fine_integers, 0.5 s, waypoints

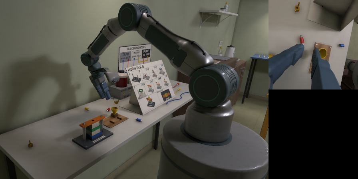R 657 18 109, -17 -34 -93, -96 -15 23, 26. Base. Camera -284 595 542, 73 -60 -33, -62 -78 5
65692,1777,10861,21302,-17535,1180,2636,0,0,0

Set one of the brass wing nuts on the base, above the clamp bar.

75237,-9439,5711,19197,-17531,3496,2636,22,0,-6
